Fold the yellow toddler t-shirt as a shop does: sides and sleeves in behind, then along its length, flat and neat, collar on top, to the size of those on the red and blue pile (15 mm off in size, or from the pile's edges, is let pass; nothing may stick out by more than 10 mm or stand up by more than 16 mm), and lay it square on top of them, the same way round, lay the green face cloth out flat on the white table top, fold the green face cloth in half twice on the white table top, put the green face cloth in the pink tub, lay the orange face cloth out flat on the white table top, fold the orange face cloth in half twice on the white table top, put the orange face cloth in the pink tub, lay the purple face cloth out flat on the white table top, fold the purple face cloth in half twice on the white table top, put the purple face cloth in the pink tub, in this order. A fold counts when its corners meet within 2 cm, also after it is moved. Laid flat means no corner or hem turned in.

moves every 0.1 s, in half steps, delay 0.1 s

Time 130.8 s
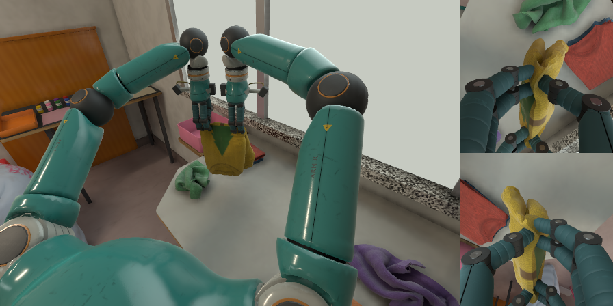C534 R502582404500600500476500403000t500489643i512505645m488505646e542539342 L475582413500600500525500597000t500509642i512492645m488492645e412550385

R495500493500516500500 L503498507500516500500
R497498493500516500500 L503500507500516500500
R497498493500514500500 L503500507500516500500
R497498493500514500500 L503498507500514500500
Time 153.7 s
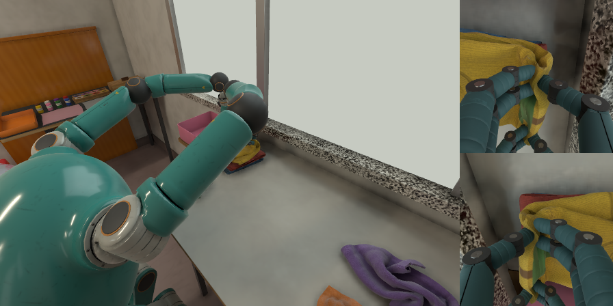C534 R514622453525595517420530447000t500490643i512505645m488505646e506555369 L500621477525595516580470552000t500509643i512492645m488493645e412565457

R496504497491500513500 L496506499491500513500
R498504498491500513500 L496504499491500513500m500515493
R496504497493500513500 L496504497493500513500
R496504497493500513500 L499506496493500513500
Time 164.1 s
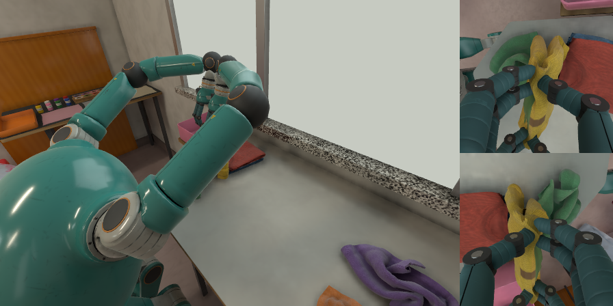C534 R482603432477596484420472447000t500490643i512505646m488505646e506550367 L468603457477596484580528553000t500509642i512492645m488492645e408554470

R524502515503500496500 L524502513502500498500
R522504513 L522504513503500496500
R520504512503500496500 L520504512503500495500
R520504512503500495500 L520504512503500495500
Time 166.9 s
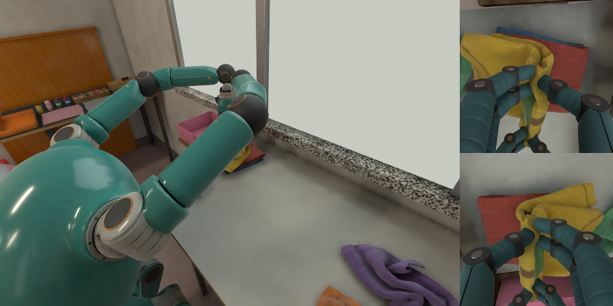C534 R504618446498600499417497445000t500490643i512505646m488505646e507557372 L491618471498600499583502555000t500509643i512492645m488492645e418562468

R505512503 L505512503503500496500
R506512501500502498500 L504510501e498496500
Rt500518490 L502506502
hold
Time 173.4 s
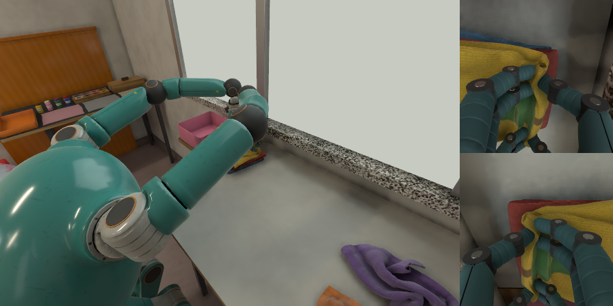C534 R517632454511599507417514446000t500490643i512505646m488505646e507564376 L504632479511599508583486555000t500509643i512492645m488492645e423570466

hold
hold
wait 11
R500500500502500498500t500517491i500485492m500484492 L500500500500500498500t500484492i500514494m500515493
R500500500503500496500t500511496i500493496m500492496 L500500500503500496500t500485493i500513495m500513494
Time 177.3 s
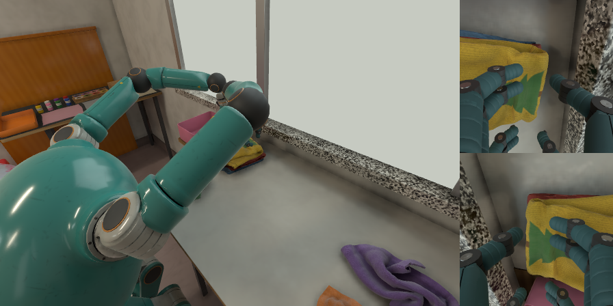C534 R515620453530593520422536448030t500476646i512523646m488523646e507551368 L500619477530593520578464552030t500524646i512477646m488477646e409559473

R482470478495500507500 L456468487497500505500
R483484474494500509500 L451478488497500505500e464478507
R482494470494500511500 L445484489497500505500e458478508
R483498462492500511500 L441488488497500505500
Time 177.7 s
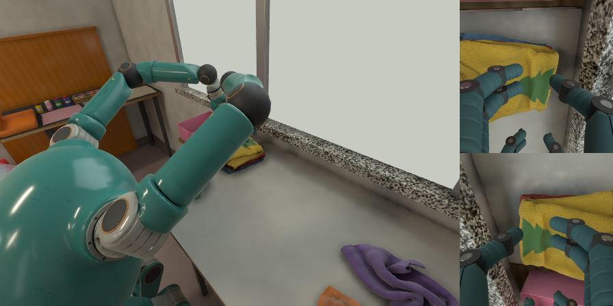C534 R511614448525595517420530447030t500476646i512523646m488523646e507548364 L490611475528594518579467552030t500524646i512477646m488477646e401554474

R484500458492500511500 L439490488497500505500
R486500456492500511500 L439492488497500505500
R488500457494500511500 L441494488497500505500
R489500461494500509500 L447496491497500505500
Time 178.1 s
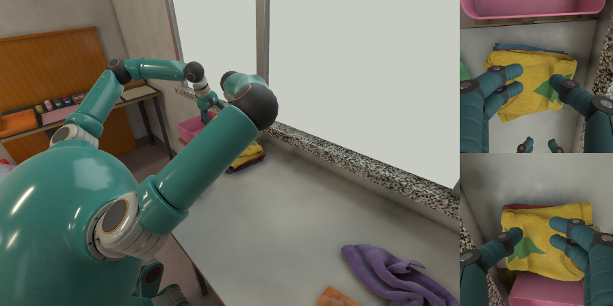C534 R508614439517598511418520446030t500476646i512523646m488523646e510547359 L477609472524596516580471553030t500524646i512477646m488477646e390551477

R492500468495500507500 L456498493497500504500
R496500481 L476500497
L492500498
L500500500500500502500
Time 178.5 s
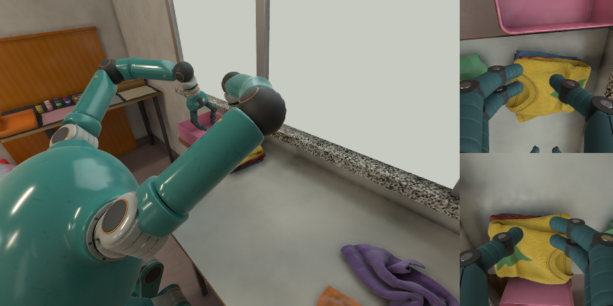C534 R506614432512599508417514446030t500476646i512523646m488523646e513547354 L468609470522596515580473553030t500524646i512477646m488477646e383551478

hold
R500500500500498500500t500498500i500502500m500501500
R498502498502492500500
R498502498502486502500t500497500i500503500m500503500e504498491
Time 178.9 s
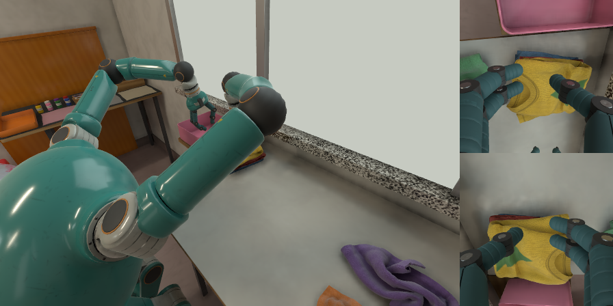C534 R506614432512599508418514445030t500476646i512523646m488523646e513547354 L468609470522597515581474553030t500524646i512477646m488477646e383551478

R498504498502480502500
R496504497504476503500t500497500i500504500m500504500
R497506495504474503500i500503500
R497506495504474503500t500496500i500504500m500504500
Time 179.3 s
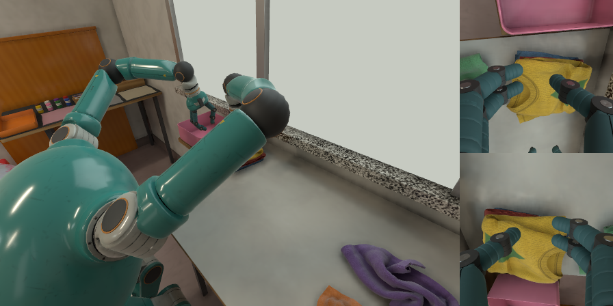C534 R505614431509599511426514434036t500473646i512526647m488526647e514547351 L468609470522597514581474553030t500524646i512477646m488477646e383550478

R496506497505472503500i500503500
R496506497505470503500t500496500i500503500m500504500
R497508495505468503500t500496500i500504500m500504500
R495508497505466503500m500504500
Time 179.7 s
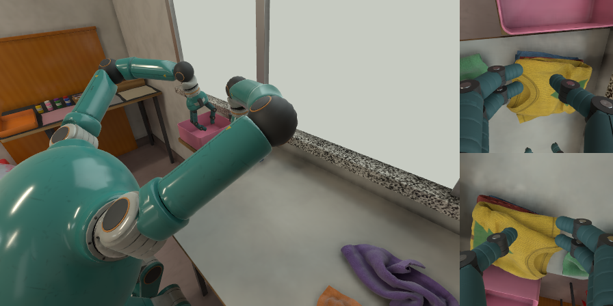C534 R505616430504599515441515420044t500469646i512530647m488530647e517550348 L468609470522597514581474553030t500524646i512477646m488477646e383550478

R496508497505464503500t500496500i500505500m500505500
R496508497505464503500t500496500
R498510498505464503500t500495500i500505500m500505500
R496510499508464502500e508512489
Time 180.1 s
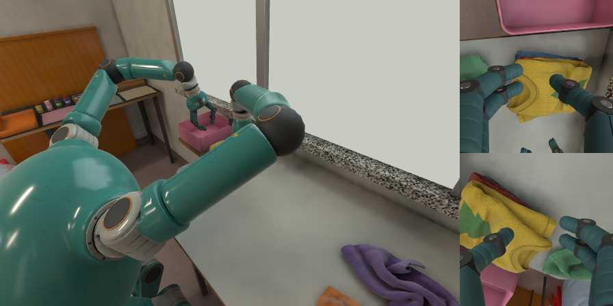C534 R503618430496598519464516408053t500464646i512535647m488535647e520554345 L468609470522597514581474553030t500524646i512477646m488477646e383550478

R496510499510466500500t500496500i500504500m500504500
R496510499515468499500t500496500i500504500m500504500
R496510501517468497500t500496500i500504500m500504500
R493510503517468495500t500496500i500504500m500504500
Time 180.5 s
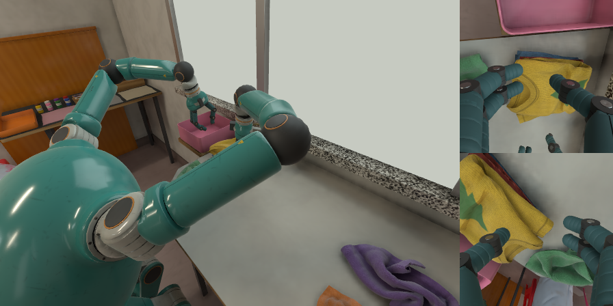C534 R502620430490596525489524403062t500460646i512539647m488539647e522557342 L468609470522597514581474553030t500524646i512477646m488477646e383551478

R493510505517468497500i500503500
R493512505517470497500t500497500i500504500m500503500
R493512505515472497500
R491512506515472497500t500497500i500503500m500503500
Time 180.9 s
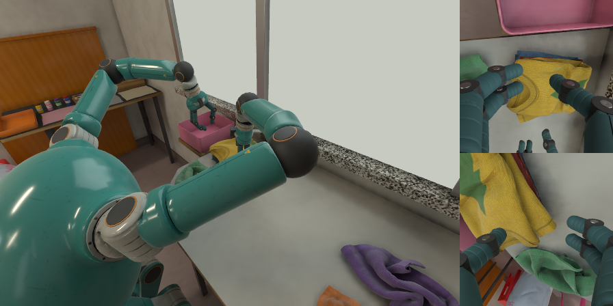C534 R501622431485593534513536407070t500456646i512543647m488543647e525561338 L468609470522597514581474553030t500524646i512477646m488477646e383551478

R493510507515472497500i500502500
R495510507513474498500t500497500i500503500m500503500
R493510507513478498500
R493510507511480498500t500498500m500503500e503508496
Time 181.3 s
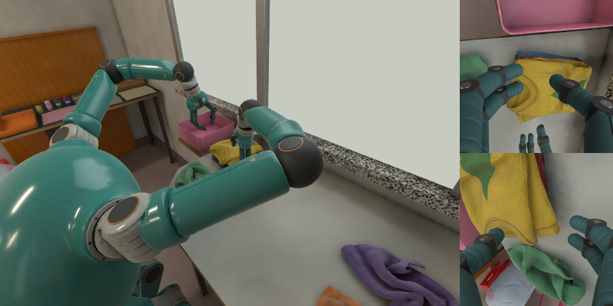C534 R499625433479590539532544416075t500453646i512546647m488545647e526566336 L468609470522597514581474553030t500524646i512477646m488477646e383551478

R495508507511482498500m500502500
R497506505509484498500t500499500i500501500
R498504502504490499500 L500500500
hold
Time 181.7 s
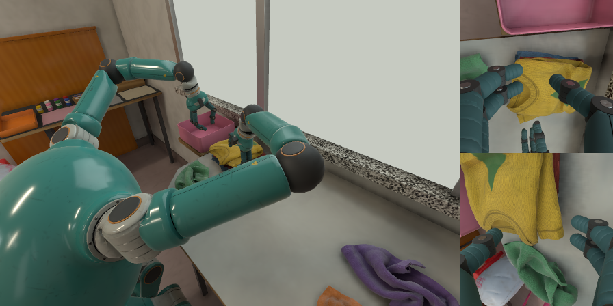C534 R497626434475587543544550425079t500452646i512547647m488548647e527568336 L468609470522597514581474553030t500524646i512477646m488477646e383551478

hold
R500504500
R500508500
R500510502
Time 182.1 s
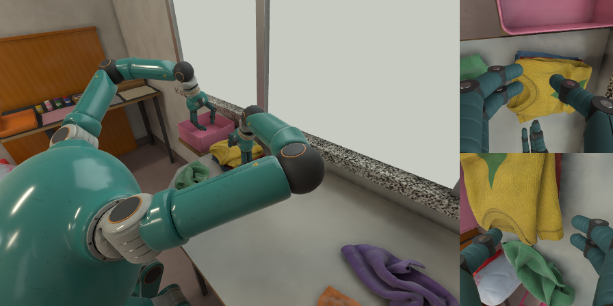C534 R497627434474587543545550426079t500451646i512548647m488548647e527568336 L468609470522597515581474553030t500524646i512477646m488477646e383551478

R500510502
R500510502
R498510502
R498510502
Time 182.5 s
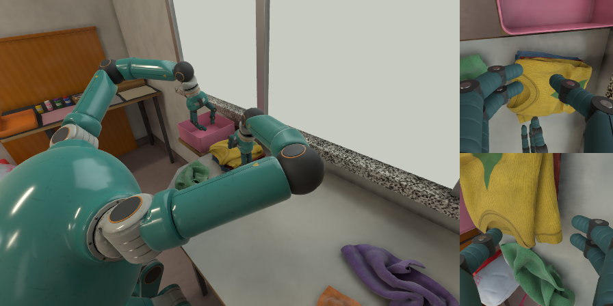C534 R497629434474587543545550426079t500451646i512548647m488548647e528569336 L468609470522597514581474553030t500524646i512477646m488477646e383551478

R498508502
R499506504
R499504504
R497502505
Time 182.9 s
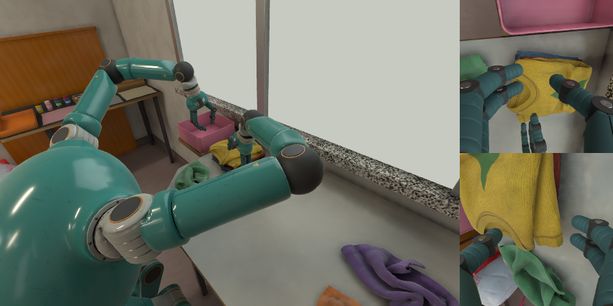C534 R497631435474587543545550426079t500451646i512548647m488548647e528570337 L468609470522597515581474553030t500524646i512477646m488477646e383551478

R495498507
R494498509
R494498511
R493498513
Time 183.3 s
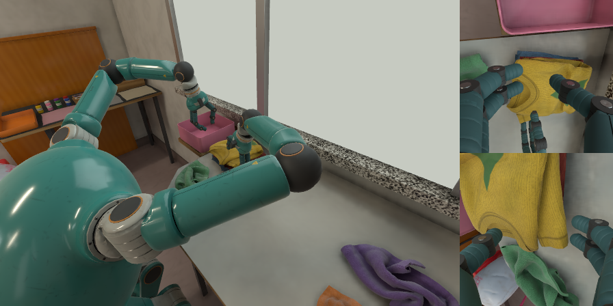C534 R495631437474587543545550426079t500451646i512548647m488548647e527570339 L468609470522597515581474553030t500524646i512477646m488477646e383551478

R493498513
R494498511
R494498509
R494498509
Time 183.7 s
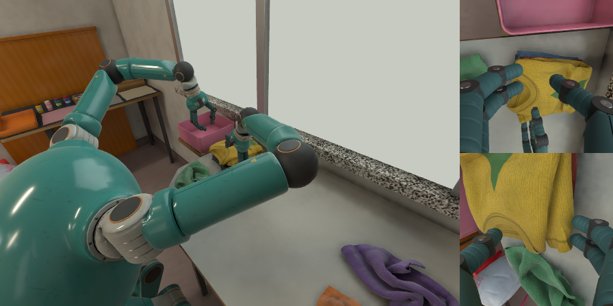C534 R494630439474587543545550426079t500451646i512548647m488548647e527570341 L468609470522597515581474553030t500524646i512477646m488477646e383551478

R494498511
R494498511
R494498509
R494500509
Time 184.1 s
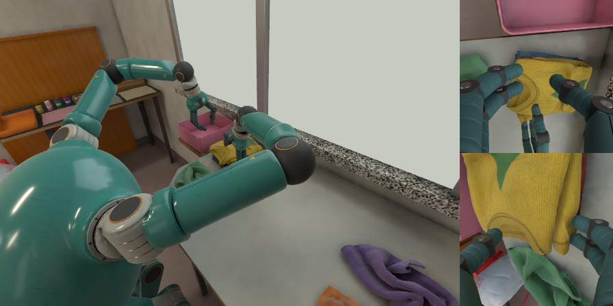C534 R493630441474587543545550426079t500451646i512548647m488548647e526570344 L468609470522597515581474553030t500524646i512477646m488477646e383551478

R494500509
R494500509
R494500509
R496500509
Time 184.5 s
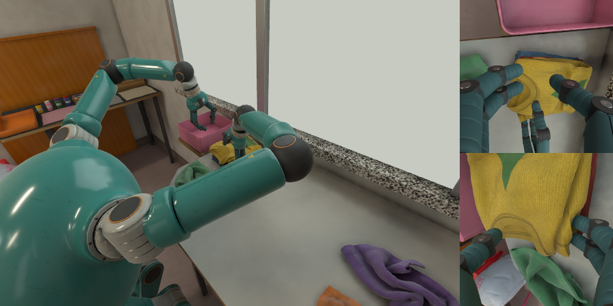C534 R491630443474587543545550426079t500451646i512548647m488548647e525570346 L468609470522597515581474553030t500524646i512477646m488477646e383551478

R496500507
R496500507
R496502507
R497502505
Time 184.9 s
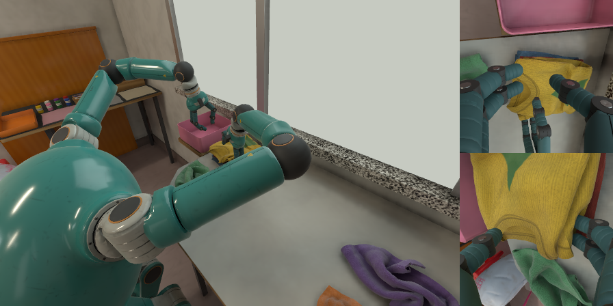C534 R491630445474587543545550426080t500451646i512548647m488548647e525570348 L468609470522597515581474553030t500524646i512477646m488477646e383551478

R497502504
R498500502
R498500502
hold
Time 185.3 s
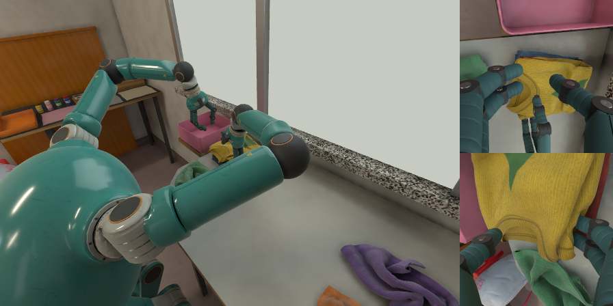C534 R490630446474587543545550426080t500451646i512548647m488548647e525570349 L468609470522597515581474553030t500524646i512477646m488477646e383551478

hold
R500498500
R500494500
R500492500
R500492502
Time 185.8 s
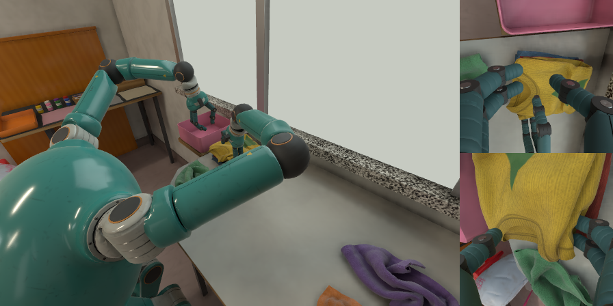C534 R490630446474587543545550426080t500451646i512548647m488548647e525570349 L468609470522597514581474553030t500524646i512477646m488477646e383551478

R500490502
R500490500
R500490500
R500490500
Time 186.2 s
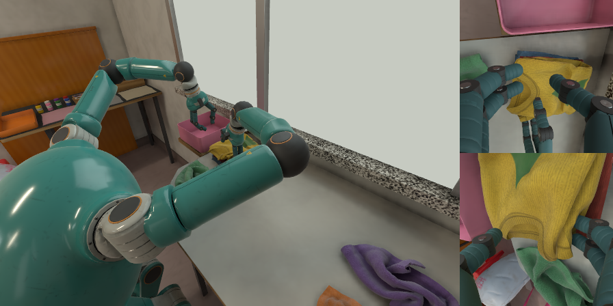C534 R490628446474587543545550426080t500451646i512548647m488548647e524569349 L468609470522597514581474553030t500524646i512477646m488477646e383551478

R500488500
R502488498e499490496
R503488496e499490494
R503488496e499492496
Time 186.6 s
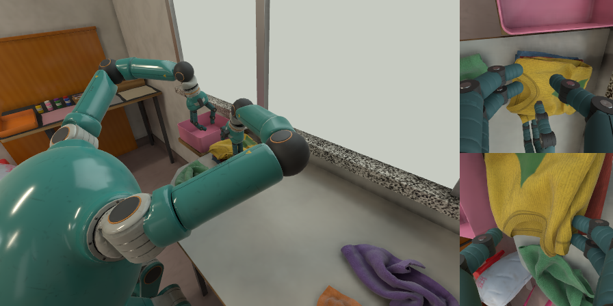C534 R490625446474587543545550426080t500451646i512548647m488548647e524568348 L468609470522597514581474553030t500524646i512477646m488477646e383551478

R501490496
R503488496
R503490495
R503490495
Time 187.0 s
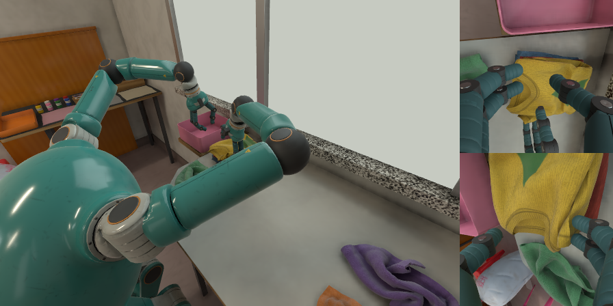C534 R490623445474587543545550426080t500451646i512548647m488548647e524566347 L468609470522597514581474553030t500524646i512477646m488477646e383551478

R503490495
R504492493
R504494493
R503494495
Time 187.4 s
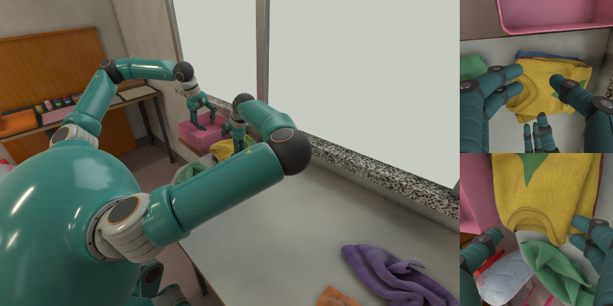C534 R491621444474587543545550426080t500451646i512548647m488548647e524566346 L468609470522597514581474553030t500524646i512477646m488477646e383551478

R503494495
R503494495
R503494495
R503496495
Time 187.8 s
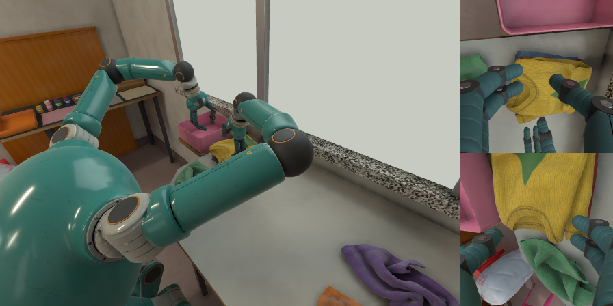C534 R492619442474587543545550426080t500451646i512548647m488548647e525565344 L468609470522597514581474553030t500524646i512477646m488477646e383551478

hold
hold
hold
R502500500498508502500
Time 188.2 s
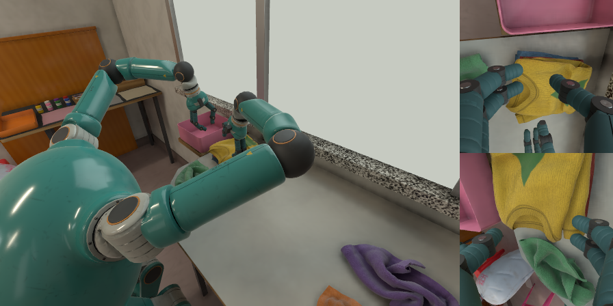C534 R492619442474587543545550426080t500451646i512548647m488548647e525565343 L468609470522597514581474553030t500524646i512477646m488477646e383551478

R506502501496514501500
R505504503494518501500
R505504503494522501500
R508504502493524503500
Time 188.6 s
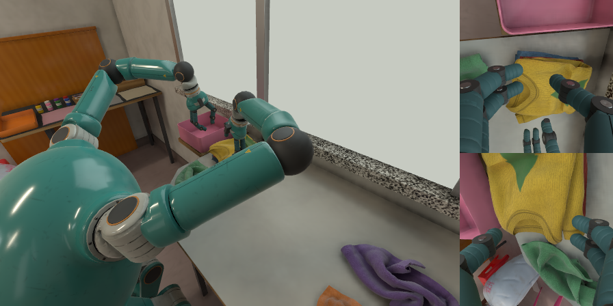C534 R493619442478588542536548420080t500451646i512548647m488548647e524564344 L468609470522597515581474553030t500524646i512477646m488477646e383551478

R508504502491526502500
R510506502491528502500
R510506502492528500500e490480510
R508506500489530502500
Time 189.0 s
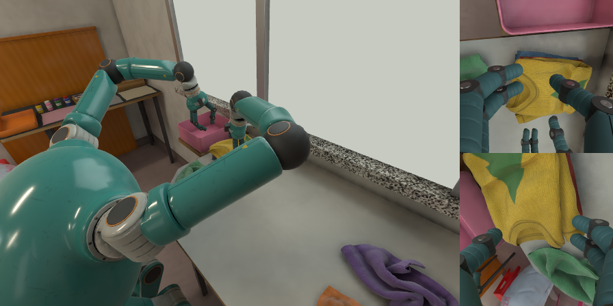C534 R496620442486590541519543412080t500451646i512548647m488548647e523562345 L468609470522597515581474553030t500524646i512477646m488477646e383551478

R508504500489532502500
R510508500489534502500
R508508500489534502500
R506508499489534502500
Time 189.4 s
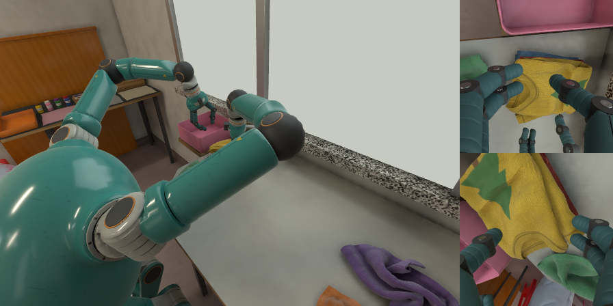C534 R498622442494593537495536407080t500451646i512548647m488548647e521558348 L468609470522597515581474553030t500524646i512477646m488477646e383551478

R509508498489534502500
R509508496490536500500
R509508494492536500500
R507508493496536499500
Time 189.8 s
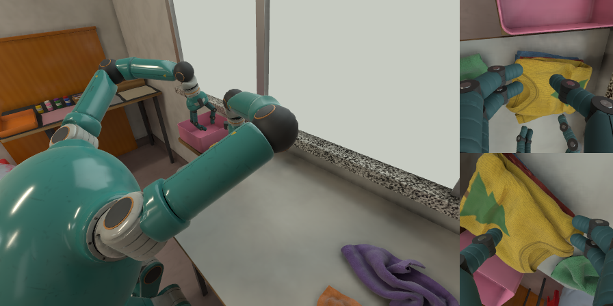C534 R500624441503595530470530409080t500451646i512548647m488548647e518556352 L468609470522597515581474553030t500524646i512477646m488477646e383551478

R508508491496538497500e486480507
R510508490497538495500
R510508490499538496500
R511510488498536498500
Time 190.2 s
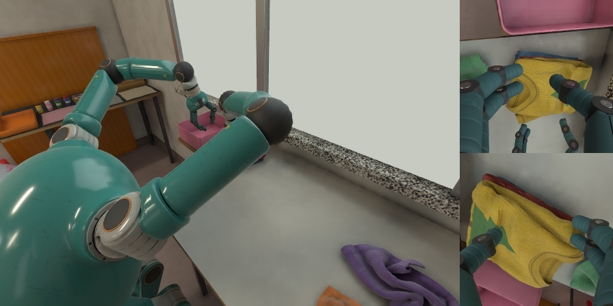C534 R503625439513596526446529421080t500451646i512548647m488548647e516552353 L468609470522597515581474553030t500524646i512477646m488477646e383551478

R508510489498536498500
R508510491497534495500
R505508495496534497500
R505510497498532498500
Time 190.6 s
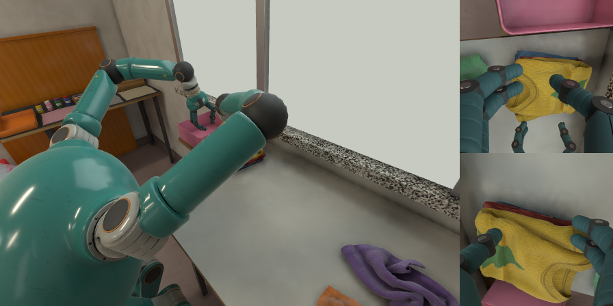C534 R505627437522595521428530437080t500451646i512548647m488548647e514550356 L468609470522597515581474553030t500524646i512477646m488477646e383551478

R502512498498528498500
R500512498498518498500
R500512500
R500514500
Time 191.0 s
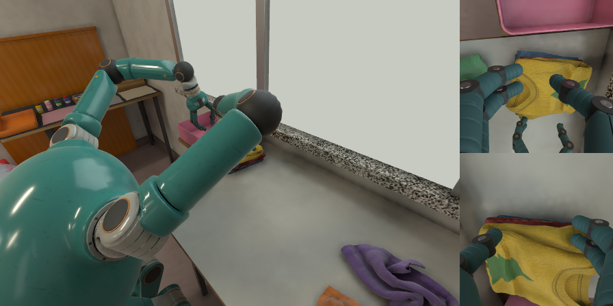C534 R505629437527595516419531451080t500451646i512548647m488548647e512550359 L468609470522597515581474553030t500524646i512477646m488477646e383551478

R500514500
R500514500
R500512500
hold
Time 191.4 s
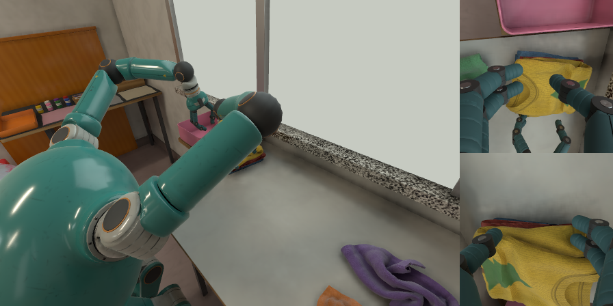C534 R505633437526595516419531450080t500451646i512548647m488548647e512551360 L468609470522597515581474553030t500524646i512477646m488477646e383551478

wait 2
R498500502
R497500504
R497500505
R496500507
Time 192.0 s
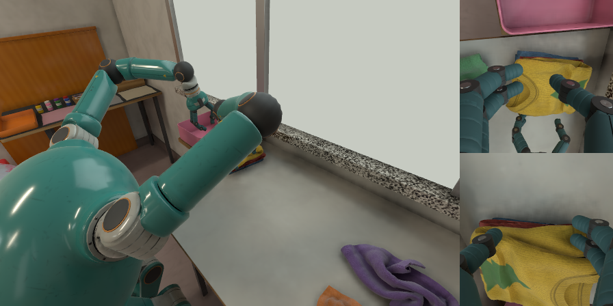C534 R505633437526595516419531450080t500451646i512548647m488548647e512552361 L468609470522597515581474553030t500524646i512477646m488477646e383551478

R494500509e492496509
R494500509e492496509
R496500509e495498507
R494500509
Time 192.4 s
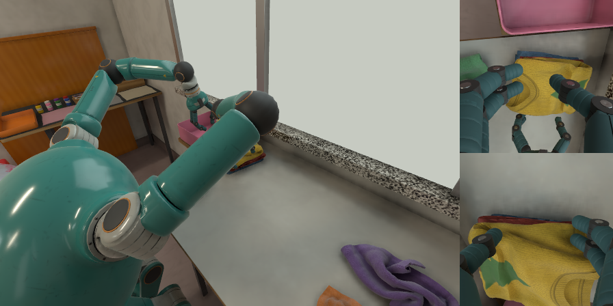C534 R504633439527595516419531450080t500451646i512548647m488548647e511551362 L468609470522597514581474553030t500524646i512477646m488477646e383551478

R494500509
R494500509
R496500507
R496500507
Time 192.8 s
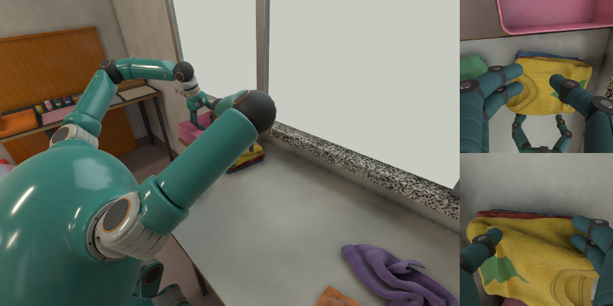C534 R503633441527595516419531450080t500451646i512548647m488548647e509552364 L468609470522597515581474553030t500524646i512477646m488477646e383551478

R495500507
R495500505
hold
hold
